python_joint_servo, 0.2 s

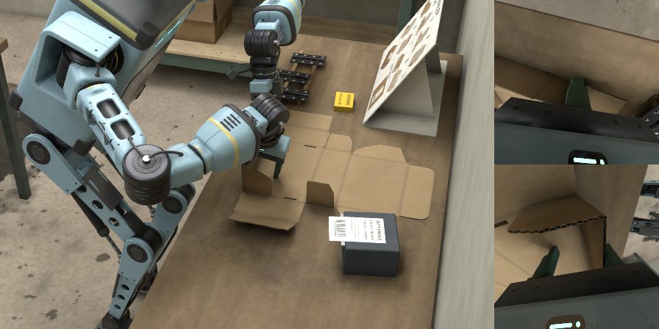R joints 99 42 -71 106 91 -89 -31, 464 -146 23, -17 26 -95, -99 -6 16, 70. L joints 118 33 -97 125 71 -72 98, 417 53 24, 18 -23 -96, -2 97 -24, 0. Torso joints 347. Base. Camera 920 -1525 1119, -27 75 -60, 94 34 0
right.servo_j([1.724, 0.727, -1.241, 1.850, 1.587, -1.560, -0.536])
right.gripper.move(0.070)
left.servo_j([2.052, 0.571, -1.696, 2.190, 1.234, -1.254, 1.715])
left.gripper.move(0.000)
torso.move(0.347)
base.move(0.000, 0.000, 0.000)

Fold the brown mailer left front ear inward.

right.servo_j([1.707, 0.713, -1.256, 1.813, 1.599, -1.567, -0.552])
left.servo_j([2.047, 0.553, -1.678, 2.069, 1.283, -1.233, 1.606])
